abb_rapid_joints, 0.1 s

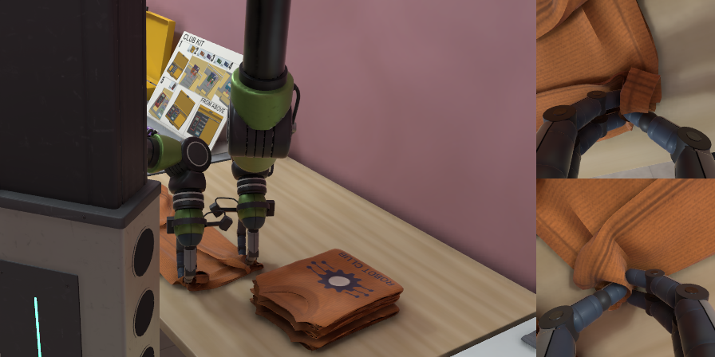R joints -18 9 61 -5 -108 -8, 409 -124 17, 3 1 -100, 90 43 3, 0, tips 0 -7 142, 12 8 144, -12 7 144. L joints -40 0 72 34 -90 60, 296 -31 18, 3 1 -100, -90 -44 -3, 0, tips 0 6 141, 12 -8 145, -12 -5 144. Torso joints 798. Base. Camera -877 -465 770, 89 22 -39, 26 -96 6
T_ROB_R: MoveAbsJ [-17.9,9.0,61.0,-5.0,-107.9,-7.6], vmax, fine, tool0;
T_ROB_R: g_MoveTo 0.0;
T_ROB_R: Set_thumb [0.0,-7.4,141.9];
T_ROB_R: Set_index [11.5,7.8,144.2];
T_ROB_R: Set_middle [-11.5,6.7,144.1];
T_ROB_L: MoveAbsJ [-39.5,0.1,72.0,34.2,-90.1,59.7], vmax, fine, tool0;
T_ROB_L: g_MoveTo 0.0;
T_ROB_L: Set_thumb [0.0,6.0,141.5];
T_ROB_L: Set_index [11.5,-7.7,144.5];
T_ROB_L: Set_middle [-11.5,-5.3,143.9];
Set_torso [797.7];
Set_base [0.0,0.0,0.0];

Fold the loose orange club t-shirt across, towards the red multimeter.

T_ROB_R: MoveAbsJ [-17.9,9.4,60.2,-5.0,-107.5,-7.5], vmax, fine, tool0;
T_ROB_R: Set_thumb [0.0,15.6,127.9];
T_ROB_R: Set_index [11.5,-11.3,134.2];
T_ROB_R: Set_middle [-11.5,-12.3,134.1];
T_ROB_L: MoveAbsJ [-39.2,0.3,71.3,34.1,-89.9,59.3], vmax, fine, tool0;
T_ROB_L: Set_thumb [0.0,-16.0,128.0];
T_ROB_L: Set_index [11.5,13.4,133.6];
T_ROB_L: Set_middle [-11.5,12.2,134.3];
